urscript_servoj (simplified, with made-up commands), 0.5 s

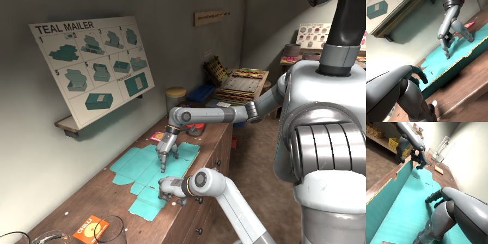R joints 28 29 -36 97 62 -69 -32, 534 -40 16, -3 2 -100, 25 97 1, 62, tips 15 -7 123, 28 97 126, 6 45 63, -14 43 57. L joints -16 32 -41 127 -27 -59 53, 431 136 25, 25 1 -97, -97 4 -25, 33, tips 17 -13 110, 27 -80 111, 6 -44 75, -13 -40 66. Torso joints 662. Base. Camera 155 559 626, 39 -78 -49, -90 -43 -4
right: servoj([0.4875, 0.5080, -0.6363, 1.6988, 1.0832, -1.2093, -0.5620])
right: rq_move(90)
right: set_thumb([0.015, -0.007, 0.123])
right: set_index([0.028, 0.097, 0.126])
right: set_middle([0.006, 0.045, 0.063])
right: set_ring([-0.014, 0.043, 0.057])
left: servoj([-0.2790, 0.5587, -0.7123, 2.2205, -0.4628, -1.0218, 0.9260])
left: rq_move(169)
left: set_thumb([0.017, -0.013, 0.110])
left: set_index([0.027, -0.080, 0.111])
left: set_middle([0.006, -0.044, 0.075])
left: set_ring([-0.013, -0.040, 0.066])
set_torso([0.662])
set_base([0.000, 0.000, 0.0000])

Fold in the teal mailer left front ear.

right: servoj([0.4792, 0.5022, -0.6494, 1.6707, 1.0820, -1.1980, -0.5811])
right: rq_move(131)
right: set_thumb([0.017, 0.010, 0.126])
right: set_index([0.027, 0.086, 0.128])
right: set_middle([0.006, 0.045, 0.064])
left: servoj([-0.1451, 0.5158, -0.6834, 2.1026, -0.3661, -1.0271, 0.8951])
left: rq_move(170)
left: set_middle([0.006, -0.043, 0.075])
set_torso([0.660])
set_base([0.000, 0.000, -0.0006])
